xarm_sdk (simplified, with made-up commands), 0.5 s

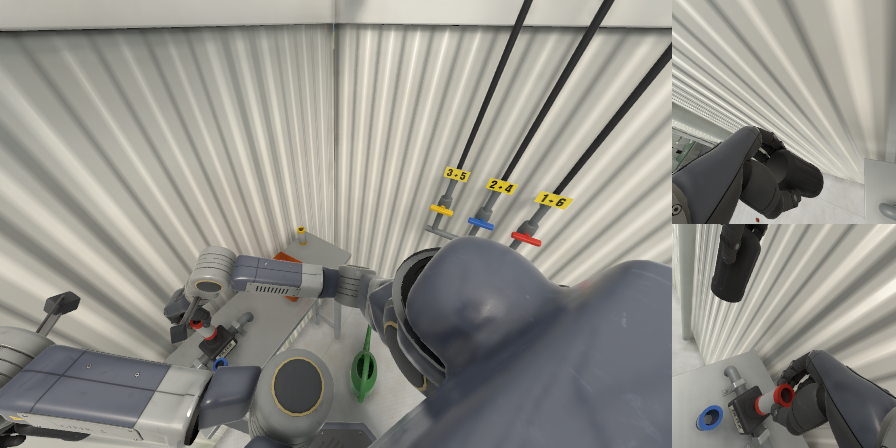R 501 14 171, 0 -1 -100, 74 67 -1, 24, tips 15 28 124, 21 66 125, 4 69 125, -12 61 122, -28 64 109. L 456 227 256, 0 0 -100, -57 -82 0, 47, tips 15 -16 124, 21 -79 125, 4 -78 125, -13 -71 121, -28 -74 109. Base. Camera 94 -58 722, 53 -52 -68, -70 -71 0
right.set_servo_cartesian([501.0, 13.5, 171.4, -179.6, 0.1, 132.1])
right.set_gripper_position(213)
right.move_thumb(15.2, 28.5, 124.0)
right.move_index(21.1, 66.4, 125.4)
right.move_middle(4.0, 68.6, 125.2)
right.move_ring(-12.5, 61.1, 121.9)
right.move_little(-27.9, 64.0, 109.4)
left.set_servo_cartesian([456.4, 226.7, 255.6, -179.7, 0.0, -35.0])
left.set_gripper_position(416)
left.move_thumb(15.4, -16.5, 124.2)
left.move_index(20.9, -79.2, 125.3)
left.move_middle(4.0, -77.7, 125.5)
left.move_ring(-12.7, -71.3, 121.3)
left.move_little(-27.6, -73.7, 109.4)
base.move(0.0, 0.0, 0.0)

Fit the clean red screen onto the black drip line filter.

right.set_servo_cartesian([500.4, 13.3, 168.7, -180.0, 0.1, 132.5])
right.set_gripper_position(81)
right.move_thumb(16.4, 47.6, 117.9)
right.move_index(20.2, 55.1, 122.0)
right.move_middle(4.2, 61.2, 122.8)
right.move_little(-27.8, 64.7, 109.4)
left.set_servo_cartesian([456.2, 226.3, 256.0, -179.7, 0.0, -35.0])
left.set_gripper_position(282)
left.move_thumb(17.1, -47.4, 116.3)
left.move_index(20.4, -59.8, 121.6)
left.move_middle(4.7, -67.0, 122.5)
left.move_little(-27.5, -73.5, 109.4)
